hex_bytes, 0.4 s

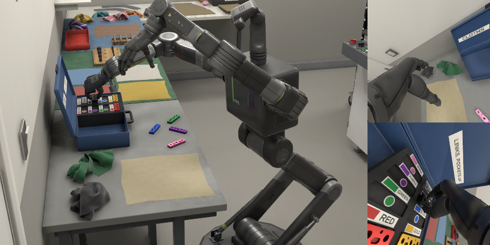R -419 874 2066, -9 85 52, -98 0 -17, 8, tips 15 30 124, 16 63 125, 6 45 63, -10 43 56, -22 42 50. L -171 581 1639, 0 100 0, 89 0 45, 96, tips 15 12 123, 21 -106 124, 4 -106 125, -13 -107 122, -28 -104 102. Base. Camera 1808, 0 44 90, 100 1 0

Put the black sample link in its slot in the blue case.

82F8008548177DD81FFFF800800800800800800800800800800800800800800800800800800800800800000800800800800800800800800800800800800800800800800800800
